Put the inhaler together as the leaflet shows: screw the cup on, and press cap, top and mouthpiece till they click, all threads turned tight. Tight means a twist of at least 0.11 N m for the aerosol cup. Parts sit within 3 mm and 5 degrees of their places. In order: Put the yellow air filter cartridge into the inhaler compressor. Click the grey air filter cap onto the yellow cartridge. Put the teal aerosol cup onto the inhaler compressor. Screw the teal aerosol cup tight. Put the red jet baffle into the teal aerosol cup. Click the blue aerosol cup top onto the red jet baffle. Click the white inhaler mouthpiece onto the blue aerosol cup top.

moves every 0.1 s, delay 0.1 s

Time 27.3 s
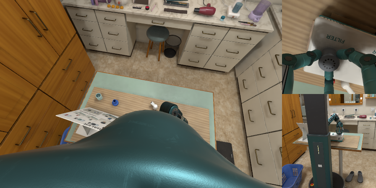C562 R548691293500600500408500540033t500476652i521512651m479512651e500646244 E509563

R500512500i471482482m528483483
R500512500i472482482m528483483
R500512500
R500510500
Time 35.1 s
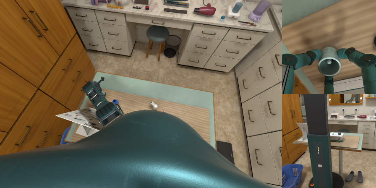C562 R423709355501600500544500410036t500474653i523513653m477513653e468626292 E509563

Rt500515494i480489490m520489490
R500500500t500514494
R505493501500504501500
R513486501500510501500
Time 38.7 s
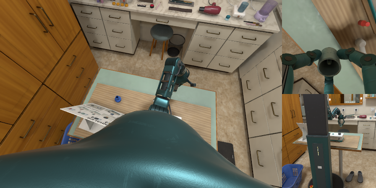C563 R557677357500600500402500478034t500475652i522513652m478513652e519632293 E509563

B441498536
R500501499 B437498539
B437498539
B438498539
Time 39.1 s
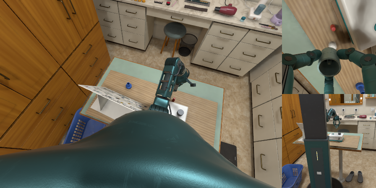C562 R557677358500600500402500478034t500475652i522513652m478513652e520632296 E509563

B443498536
B449498531
B458499526
B470499518
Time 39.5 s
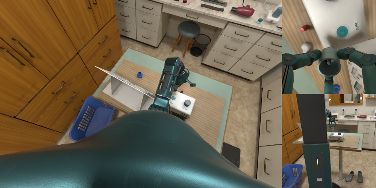C562 R557677358500600500402500478034t500475652i522513652m478513652e518632293 E509563

R502502503 B484499510
R502503504
hold
hold
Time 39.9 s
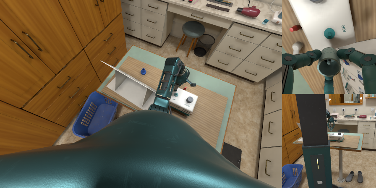C562 R557676358500600501402500478034t500475652i522513652m478513652e518632293 E509563

hold
hold
hold
hold
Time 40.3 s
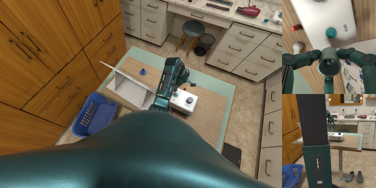C562 R557677358500600500402500478034t500475652i522513652m478513652e518632293 E509563

hold
R506502494500507500500 B500500500
R511502485500514500500
R512502480500518500500
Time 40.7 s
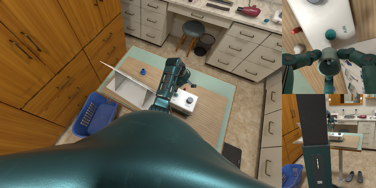C562 R559677355500600500401500485034t500475652i522513652m478513652e518632291 E509563

R511503482500518500500
R507509489499515500500
R503514497499510500500
R500510502500505500500
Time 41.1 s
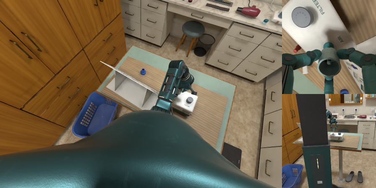C562 R562679350500600500400500507034t500475652i522513652m478513652e520633291 E509563

hold
R500501500
hold
hold
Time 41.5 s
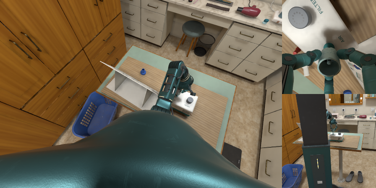C562 R563681350500600500401500512034t500475652i522513652m478513652e520633291 E509563

hold
Ri481490490m520490490
R500501500i481490490m520490490
Ri481490490m520490490
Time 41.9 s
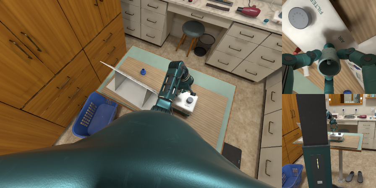C562 R563681350500600500401500511034t500475652i522513652m478513652e520633291 E509563

Ri481490490m520490490
Ri481490491m520490490
Ri481490491m520490490
R500502501i481490491m520490490
R500505501i481490491m520490490
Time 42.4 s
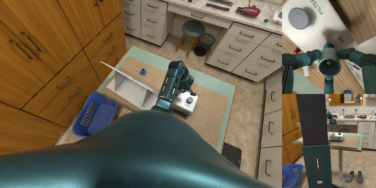C562 R563681350500600500401500511034t500475652i522513652m478513652e520633291 E509563

R500506501i481490491m520490490
R500507501i481490491m520490490
R500508501i481490491m520490490
R500508501i481490491m520490490
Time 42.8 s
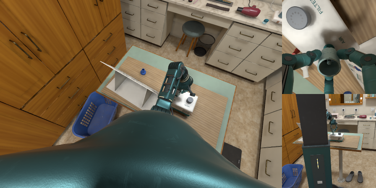C562 R563683350500600500401500511034t500475652i522513652m478513652e520633291 E509563

R500508500i481490491m520490490
R500509500i481490491m520490490
R500507500i481491491m520490490
Ri481491491m520490490
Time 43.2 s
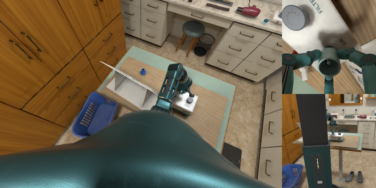C562 R563686350500600500401500511034t500476651i522513652m478513652e520633291 E509563

Ri480491490m520490490
Ri481491491m520490490
Ri481491491m520490490
R500502500500505500500i481491491m520490490
R500502500500513500500i481491491m520490490
R500502500500524500500i481491491m520490490
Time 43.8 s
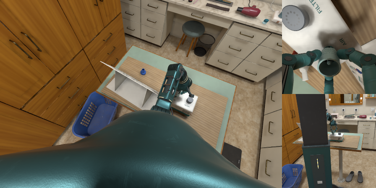C562 R563686350500600500401500514034t500475651i522513652m478513652e520633291 E509563

R500502500500537500500i481491491m520490490
R500503500500548501500i481491491m520490490
R500503501500555501500i481491491m520490490
R500502500499553500500i481491491m520490490
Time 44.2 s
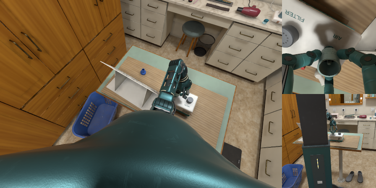C562 R563686350500600501421499561034t500476651i522513652m478513652e524626300 E509563

R500502500499544500500i481491491m520490490
R500502500499530500500i480491491m520490490
R500502500500514500500i480491491m520490490
Ri480491491m520490490
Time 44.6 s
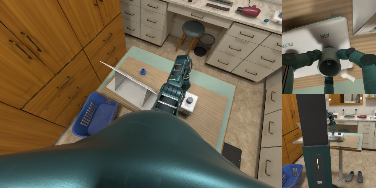C562 R562686350501600500474500597034t500476651i522513652m478513652e530614309 E509563

Ri480491491m520490490
Ri480491491m520490490
Rt500507497i490495496m511495496
R500502500500499501500t500501500i499500500m501500500
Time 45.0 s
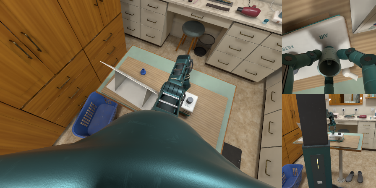C562 R562686350501600500477500597034t500476651i522513652m478513652e531614309 E509563

R500502500500497501500t500499500i501500500m499500500
R501502500500494500500t500498500i501501500m499501500
R500503501500481500500t500498500i501501500m499501500
R500503502500462500500t500497500i502501500m499501500
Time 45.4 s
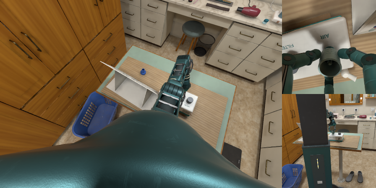C562 R562686350500600500470500595038t500474652i524514652m476514652e531614309 E509563

R500502501501449500500t500492500i506504500m494504500
R500501500501443499500
R500501500500441499500t500494501
R500501500500441499500
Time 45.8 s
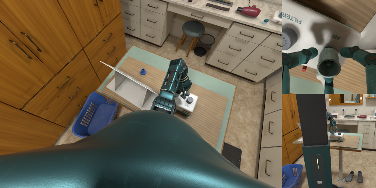C562 R562687350499600500412499548051t500466652i529517652m470517652e523626299 E509563

R500502500500441500500i501501500
R501502500501441500500
R501501500501447500500
R500501500501456500500
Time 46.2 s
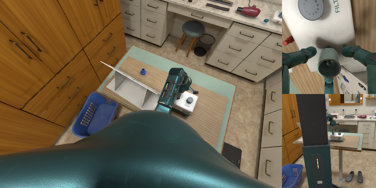C562 R562687350500600499407499464055t500464653i531518652m469518652e519636286 E509563

R500502500501470500500
R501502500501487500500
R500501501500497500500
R500501501
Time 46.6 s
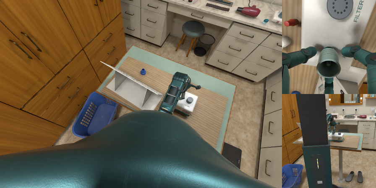C562 R563687350500600500425500434055t500464653i531518652m469518652e519638280 E509563

hold
Rt500506500i496497500m505497500
R500501500500501500500t500512500i491495500m509495500
R500501500500503500500t500513500i490494500m510494500
R500501500500506500500t500506500i491495500m506497500
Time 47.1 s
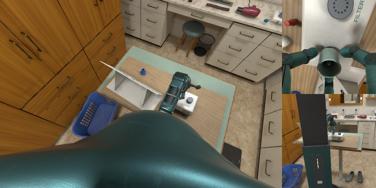C562 R563687350500600500425500434045t500470653i527516652m473516652e519638280 E509563

R500502500500519500500t500500499i496498500m500500499
R499502500500539500500t500507497i493496497m508495497
R499502500500553500500t500514494i486492493m516491493
R500502501500558500500t500520492i481489489m522487489
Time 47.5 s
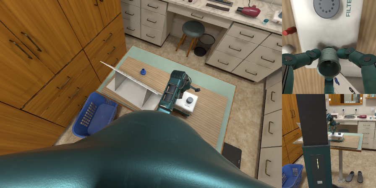C562 R562687350500600500408500460036t500474653i522513653m476514652e519637284 E509563

R500502501500559500500
R500501501499559500500
R500501501499559500500t500517493m520488490
R500501501499559500500m520488490
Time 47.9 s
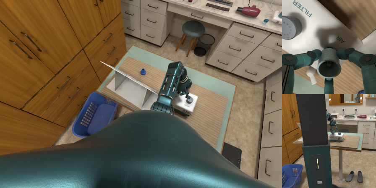C562 R563687350500600501406500534034t500476652i521512652m477513652e522629296 E509563

R500501501499554500500
R501501501499545501500
R501501500500530501500
R501500500500514501500
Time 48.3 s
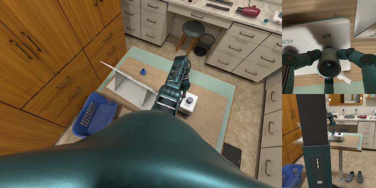C562 R562687350501600500467500594034t500475652i521512652m477513652e530615308 E509563

hold
hold
Rt500513495i485491493m515490493
R500501501500499500500t500504498i495497498m505497498
R500501501500496500500t500499500i501500500m499500500
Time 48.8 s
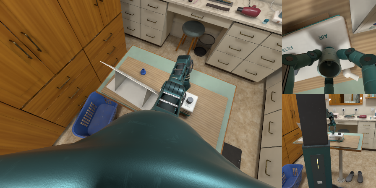C562 R562687350500600500479500598034t500476652i522513652m477513652e531613309 E509563

R500501501500490500500t500499500
R501502501500471500500t500499500i501501500m499501500
R500502501500452500500t500498500i502501500m498501500
R500501500500443500500t500494500i505503500m495503500
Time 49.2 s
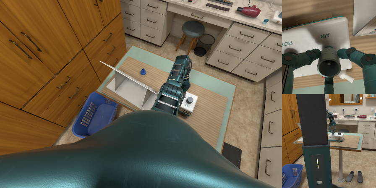C562 R562687350500600500467500594038t500473653i523514652m476514652e529617307 E509563

R499501499500442500500t500490499i508505500m494504500
R500502499500442500500t500493500i506503500
R500502499500441500500t500497500
R500502500500441500500
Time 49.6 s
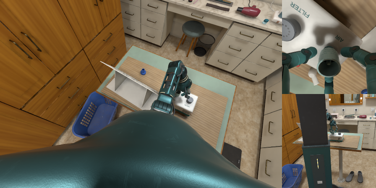C562 R563687350499600500404500528054t500464652i531518652m470517652e521631294 E509563

R500502500501442500500
R500501500501451500500
R501501500501463500500
R501501500501479500500
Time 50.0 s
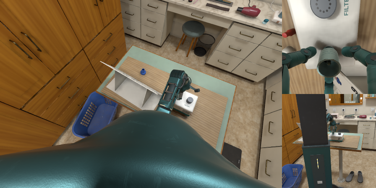C562 R562687350500600499410500455055t500464653i531518652m469518652e519638282 E509563

R500502500
R500502501500499500500
hold
R500501500
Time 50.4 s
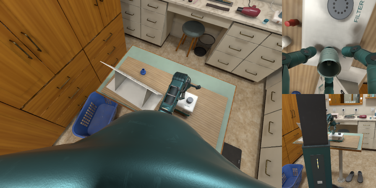C562 R563687350500600500425500434055t500464653i531518652m469518652e519638280 E509563

Rt500503500i498499500m502499500
Rt500509500i493496500m507496500
R500501500500502500500t500512500i490494500m510494500
R500501500500504500500t500511500i490494500m510494500
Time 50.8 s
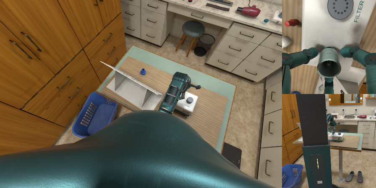C562 R563687350500600500425500434045t500470653i527516652m473516653e519638280 E509563

R500501501500510500500t500503499i496498499m504498499
R499502500500528501500t500507496i492496496m509495495
R499502500500547501500t500511494i487493493m514492492
R500502500500557500500t500512495i487492494m515491493
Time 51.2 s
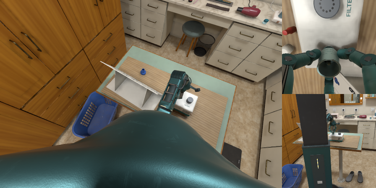C562 R562687350499600500409499459035t500474652i522513652m477513652e519638282 E509563

R500501501499559499500t500513495i485492493m516491493
R499500501499559500500t500514494i483490492m518489491
R500501501500559500500t500515494m519489491
R500501501499560500500
